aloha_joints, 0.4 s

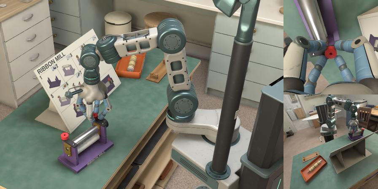R joints -42 -8 5 109 0 66 101, 402 366 136, 0 0 -100, 62 -78 0, 33, tips 0 -26 157, 26 0 157, 0 26 157, -26 0 157. Torso joints 510. Base. Camera -579 1028 1090, 59 -55 -59, -67 -74 2
[-0.728, -0.137, 0.089, 1.897, 0.002, 1.155, 1.764, 0.21, 0.000, -0.026, 0.157, 0.026, 0.000, 0.157, 0.000, 0.026, 0.157, -0.026, 0.000, 0.157, 0.510, 0.000, 0.000, 0.000]

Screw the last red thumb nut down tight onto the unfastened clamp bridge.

[-0.599, -0.327, 0.102, 1.881, 0.002, 1.156, 0.900, 0.22, 0.000, -0.027, 0.157, 0.026, 0.000, 0.157, 0.000, 0.026, 0.157, -0.026, 0.000, 0.157, 0.510, 0.000, 0.000, 0.000]
